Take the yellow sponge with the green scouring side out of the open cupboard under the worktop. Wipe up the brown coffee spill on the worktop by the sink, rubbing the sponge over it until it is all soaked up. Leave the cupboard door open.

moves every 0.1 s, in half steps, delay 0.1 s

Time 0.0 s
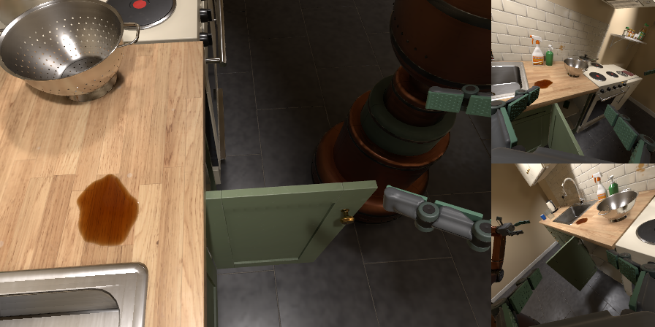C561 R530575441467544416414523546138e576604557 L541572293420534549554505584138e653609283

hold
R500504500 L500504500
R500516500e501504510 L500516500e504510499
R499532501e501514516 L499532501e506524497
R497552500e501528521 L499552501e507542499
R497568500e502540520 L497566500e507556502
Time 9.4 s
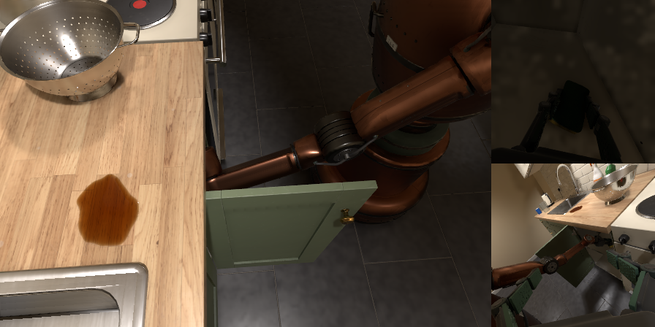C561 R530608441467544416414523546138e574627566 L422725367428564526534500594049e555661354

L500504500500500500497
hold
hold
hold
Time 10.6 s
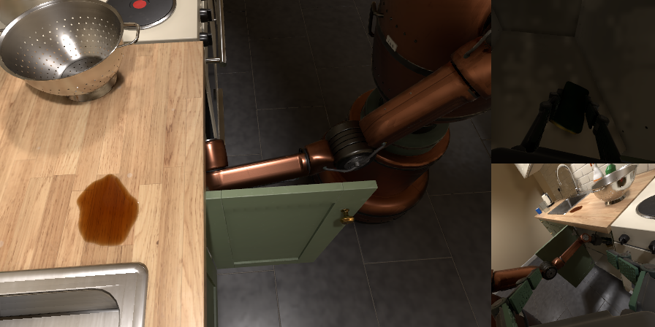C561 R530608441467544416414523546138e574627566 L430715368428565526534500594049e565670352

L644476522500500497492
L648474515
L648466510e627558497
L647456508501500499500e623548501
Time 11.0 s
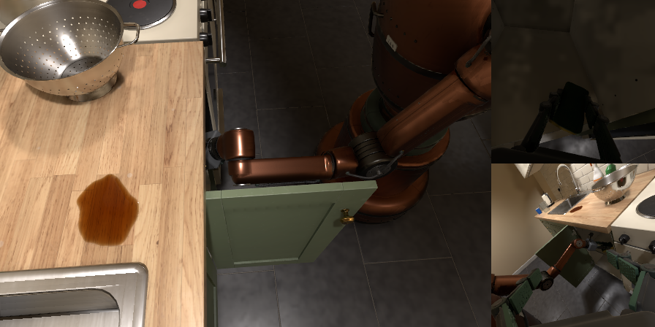C561 R530608441467544416414523546138e574627566 L450711371429565525534501594049e583682352

L641446505501498499500e616540502
L639436505e609532503
L634428504501496501500
L630424502
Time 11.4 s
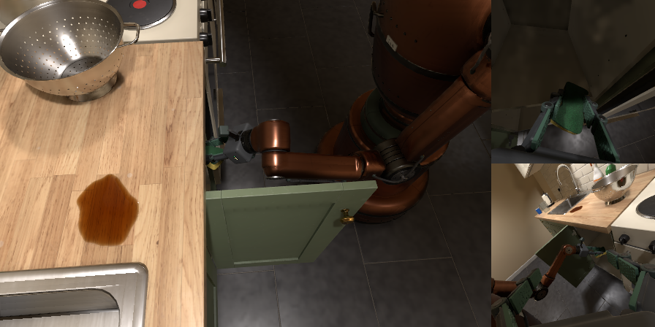C561 R530608441467544416414523546138e574627566 L471704372428565524533501595043e601689352

L622424502501498501500
L610430502501498501500e572510500
L588442502
L565458501
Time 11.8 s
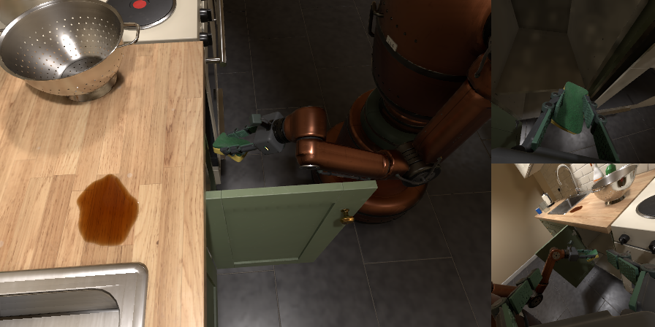C561 R530608441467544416414523546138e574627566 L489693372427565523531501595043e615691352

L540474501
hold
L510494499
hold
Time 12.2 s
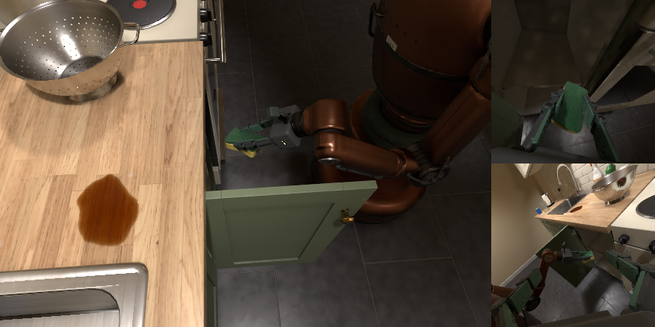C561 R530608441467544416414523546138e573627566 L498688372427564523530500595043e620692352

hold
hold
L500498500
R503490500e503488503 L500490500e502490479
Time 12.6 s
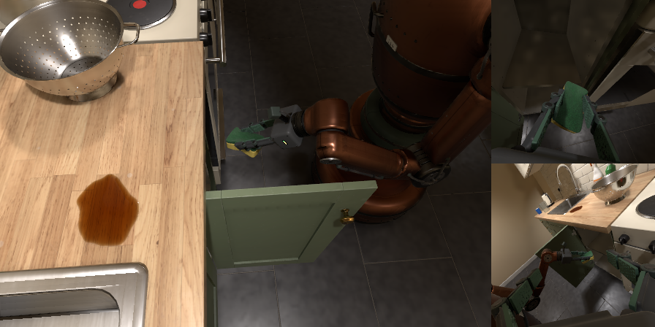C561 R530608441467544416414523546138e573627566 L498688372427564523531500595043e620692352

R503476500e507470504 L500474500501500501500e502470453
R504456499e513448504 L500456500e501446432
R504438499e514432503 L501438501e497428422
R503424500e511420503 L500424500e493416421
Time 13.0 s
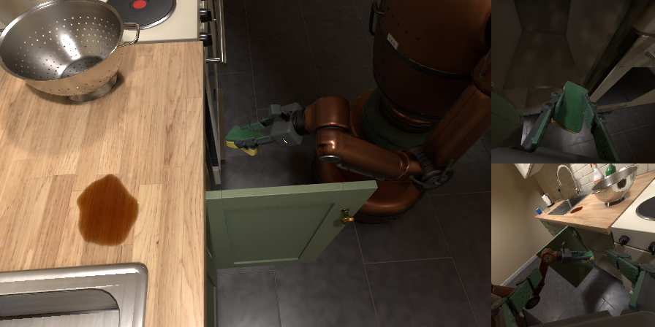C561 R530605441467544416414523546138e574623566 L498685372427564523531500595043e620689347

R501424501e511420500 L501422501e491414431
R501430501501500501500e511426500 L501428501500500500500e495416443
R500438500e514432500 L501438499e499420456
R500438500e513434499 L501440499e501420460
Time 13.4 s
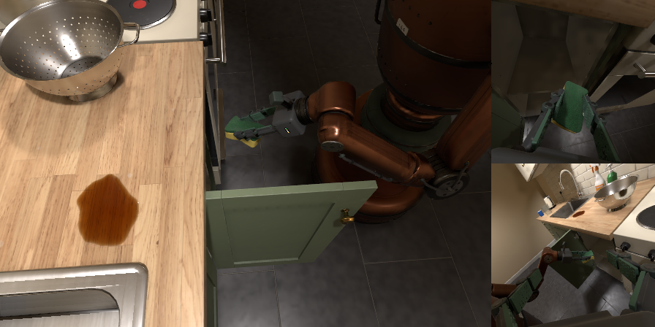C561 R530594441467544416414523546138e576612566 L498674373427564523530500595043e619676336

R500438500e514434500 L501440499e499420462
R500440500e513434499 L501440499e499420462
R500442500e514436500 L500442500e498420463
R497444500499500499500e514436500 L500444500e498418460
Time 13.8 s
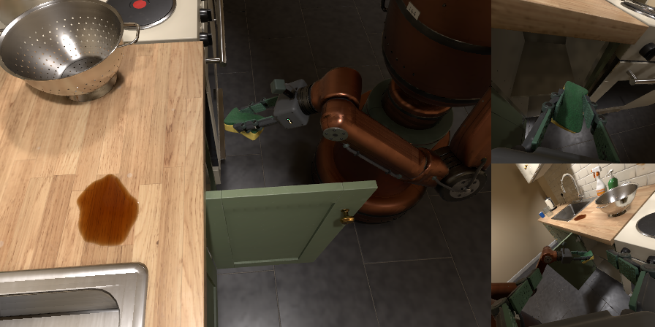C561 R530585441467544416414522546138e577602566 L498665372426564523530500595043e619664331

R497452500e516440502 L500452500e499418462
R499464499e516452502 L500466500e502428462
R499482499 Le501450469
hold
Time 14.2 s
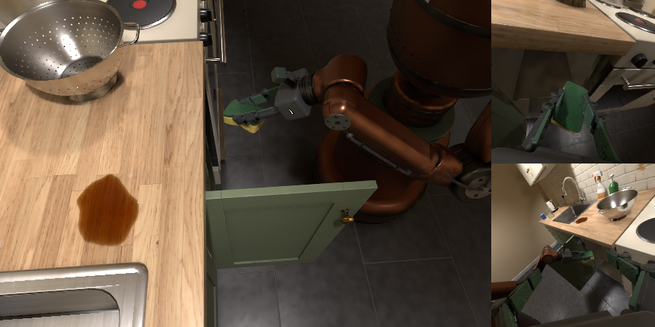C561 R530577441467544416414523546138e580593566 L498657372426564523530500595043e619653325

L501498499
hold
hold
hold
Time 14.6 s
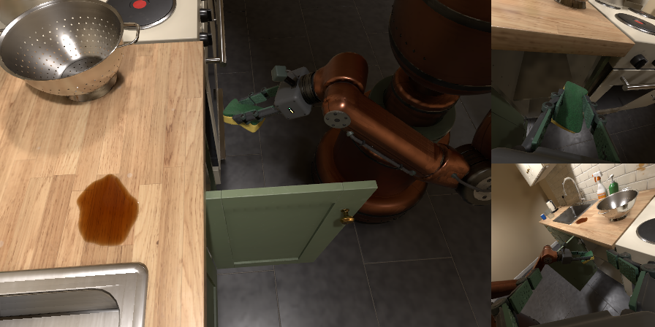C561 R530577441467544416414523546138e580591566 L498657372427564523530500595043e619649322

hold
L500484489500496500500
L500466475500494500500
L499438453500488500500
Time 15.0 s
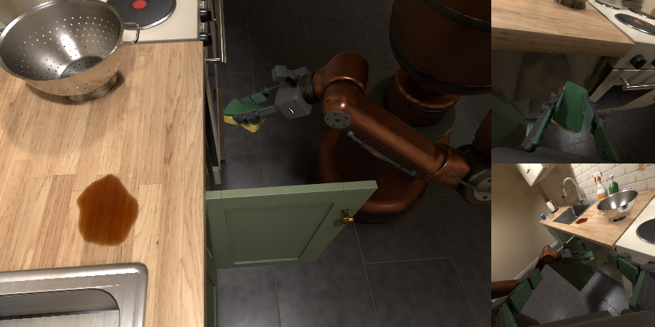C561 R530577441467543416414523546138e580591566 L498656372427564523530500595043e619649322

L500414434499482499500
L499394418499478499500
L499382407499476499500
L495380402501474499500
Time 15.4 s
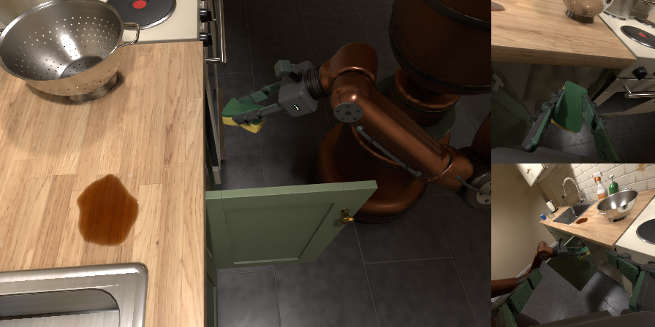C561 R530577441467543416414523546138e580591566 L498646364425564518523500597043e616647319

L486380396500474500500
L471390392500474500500e436452465
L455400387500476500500e430448468
L436418384500478500500e430448473
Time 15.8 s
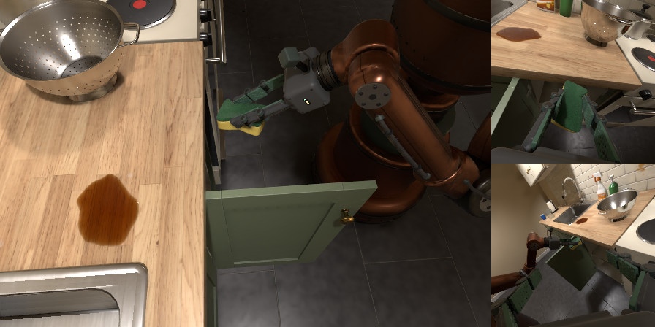C561 R530577441467543416414523546138e580591566 L496628349424564508510500599043e608640313

L419434384500480500500e430446476
L403454388500482500500e431448483
L390470392500486500500e431448489
L383482396500488500500e432450496
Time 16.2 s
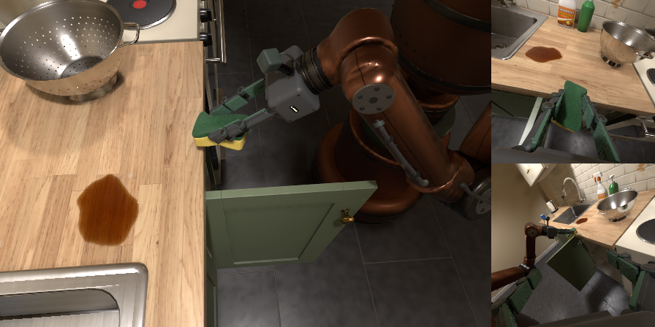C561 R530577441467543416414523546138e580591566 L485617332424564500500499600043e597632309

L377488399499490501500e431450500
L377492399499490501500e429448504
L377496402499490501500e426446507
L382500406499490501500e429444510
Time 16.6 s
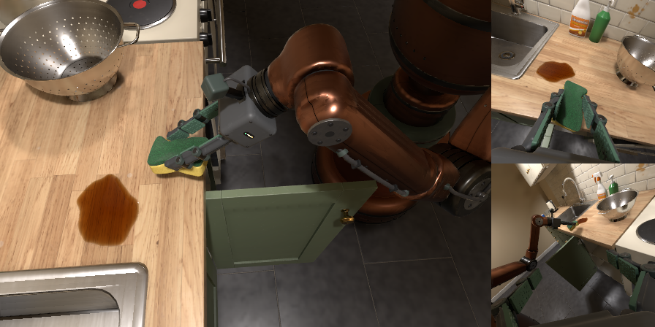C561 R530577441467543416414523546138e580591566 L468615317424565496494499600043e587625308

L388508416499490501500e433448514
L406526432e450458509
L426544452e470466501
L447558471e489484497
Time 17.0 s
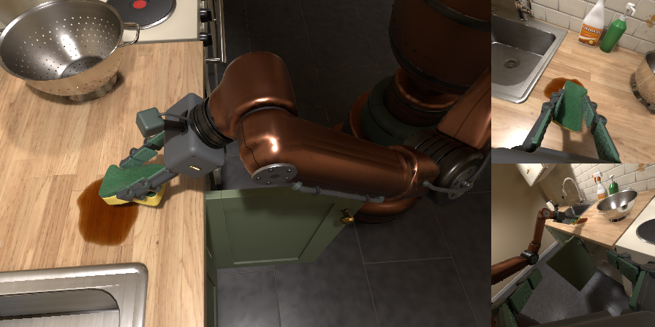C561 R530577441467543416414523546138e580591566 L450615304425565493490499599043e576616310

L465564484
L480556491
L490548498499498501500
L497532500
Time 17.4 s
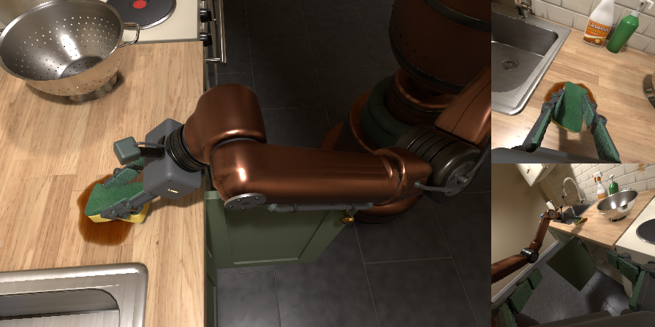C561 R530577441467543416414523546138e580591566 L443624300425565492489499599043e574614310

hold
hold
R500500500
hold
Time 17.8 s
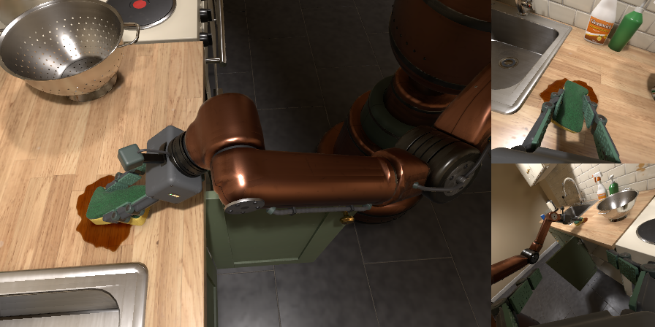C561 R530577441467543416414523546138e580591566 L443627300424564491488500599043e575615310

hold
L500506503
L495508518
L492508538
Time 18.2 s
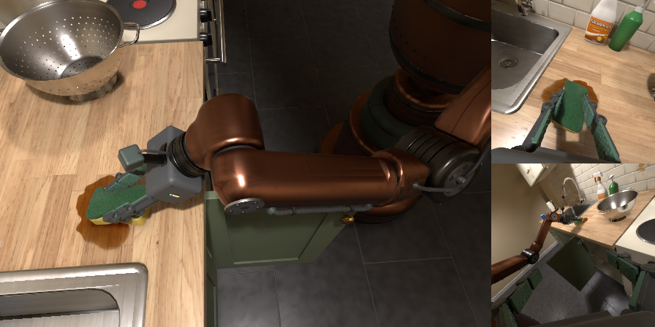C561 R530577441467543416414523546138e580591566 L443627300424564491488500599043e575615310

L483508561
L470506576
L451506570
L433506551
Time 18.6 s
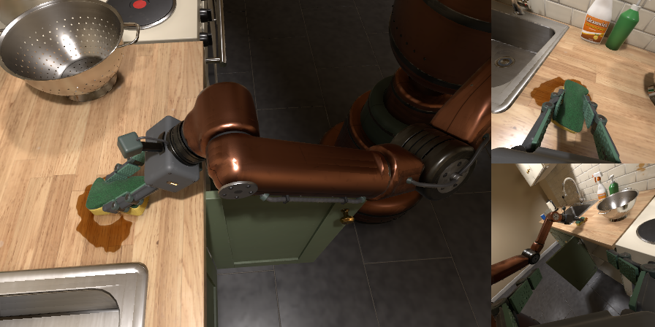C561 R530577441467543416414523546138e580591566 L441627306424564491488500599043e573616313

L425506514
L428506480
L446506447
L466506424
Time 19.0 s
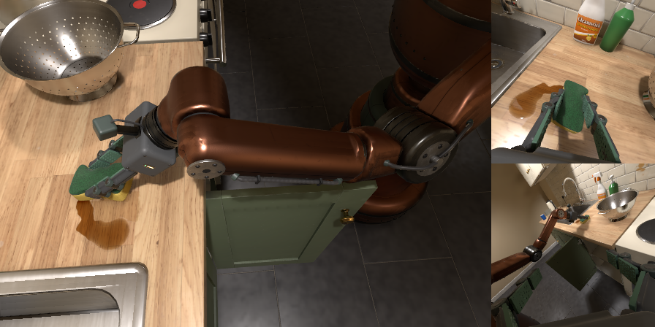C561 R530577441467543416414523546138e580591566 L431627311424565491488500599043e565610318

L488506409
L505506404
L520508403
L534508406
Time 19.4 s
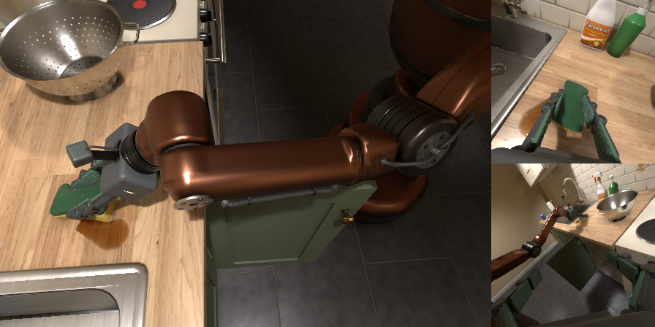C561 R530577441467543416414523546138e580591566 L427627300424565492489499599043e562604316

L551508420
L569508439
L580508473499500499500
L583508506
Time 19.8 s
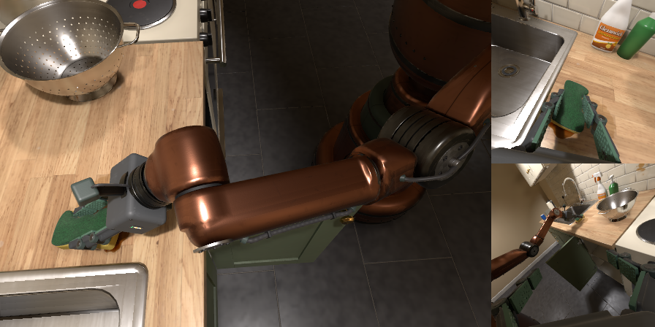C561 R530577441467543416414523546138e580591566 L433627288424564491488499599043e567604310

L569508542
L547508569
L518508585
L495508593
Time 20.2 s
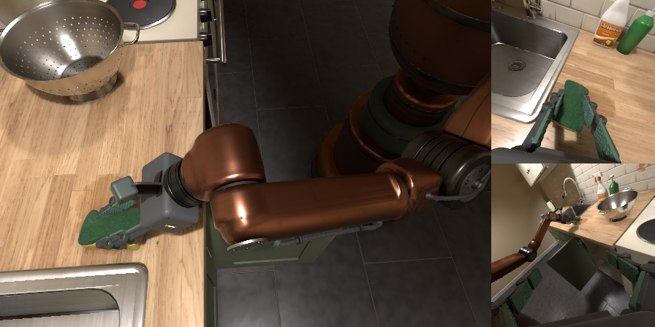C561 R530577441467543416414523546138e580591566 L443627290424564491488500599043e577612306

L478508596
L469508594
L453508584
L439506564
